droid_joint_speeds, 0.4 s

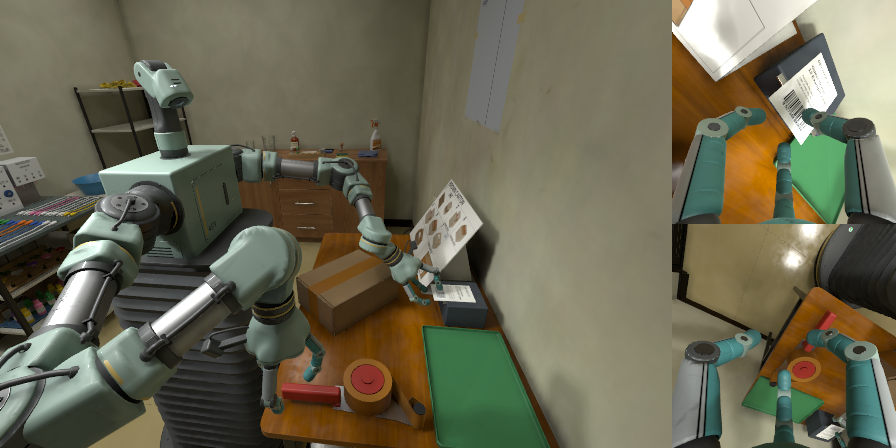R joints 64 69 -49 124 -142 139 89, 378 -362 219, 0 0 -100, 0 100 0, 60, tips 0 -38 147, 33 19 147, -33 19 146. L joints 83 18 -112 86 -164 70 75, 673 78 77, 69 0 -72, 72 0 69, 48, tips 0 32 147, 28 -16 147, -28 -16 147. Torso joints 345. Base. Camera 520 -678 662, -14 89 -44, 99 14 -3

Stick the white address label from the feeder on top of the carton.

[0.00, 0.00, 0.00, 0.00, 0.00, 0.00, 0.00, 0.58, 0.000, 0.000, 0.000, 0.000, 0.000, 0.000, 0.000, 0.000, 0.000, -0.03, -0.06, 0.05, -0.23, 0.11, -0.13, -0.11, 0.78, 0.000, -0.012, 0.000, -0.009, 0.004, 0.000, 0.012, 0.004, 0.000, 0.000, 0.000, 0.000, 0.000]
